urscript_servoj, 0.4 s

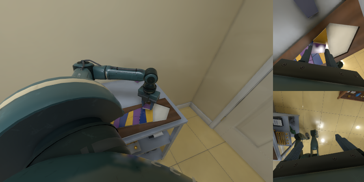R joints -12 125 34 125 -51 85 -133, 320 -266 296, 0 0 -100, 0 -100 0, 110. L joints 55 73 -64 118 77 -88 63, 374 330 58, 0 1 -100, 33 -94 -1, 43. Torso joints 324. Base. Head 52 40. Camera 82 67 502, 48 60 -64, 78 -62 0
servoj([-0.2110, 2.1808, 0.6013, 2.1774, -0.8986, 1.4811, -2.3134]) # right
rq_move(0) # right
servoj([0.9521, 1.2743, -1.1169, 2.0679, 1.3462, -1.5315, 1.0924]) # left
rq_move(156) # left
set_torso([0.324])
set_base([0.000, 0.000, 0.0000])
set_head([0.9006, 0.6989])

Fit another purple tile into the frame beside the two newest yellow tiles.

servoj([-0.2109, 2.1802, 0.6010, 2.1791, -0.8991, 1.4801, -2.3123]) # right
servoj([0.9584, 1.0581, -1.1370, 2.1054, 1.2671, -1.6174, 1.7044]) # left
rq_move(180) # left
